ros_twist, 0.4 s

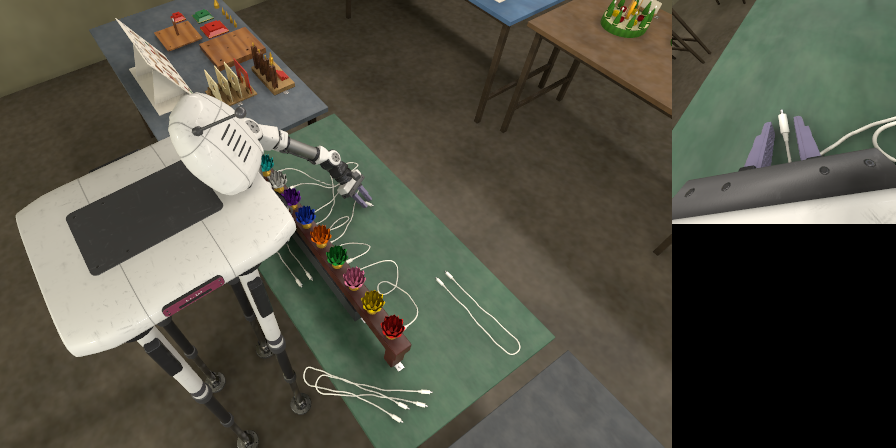R 700 121 816, 30 -65 -70, -91 -43 0, 29. Base. Camera -10 -723 2248, 32 47 -82, 81 -58 -2

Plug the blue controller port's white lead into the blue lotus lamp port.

twist: {linear: {x: 0.000, y: 0.000, z: 0.000}, angular: {x: 0.00, y: -0.01, z: 0.00}}
gripper: {position: 0.000}
cmd_vel: {linear: {x: 0.000, y: 0.000}, angular: {z: 0.000}}
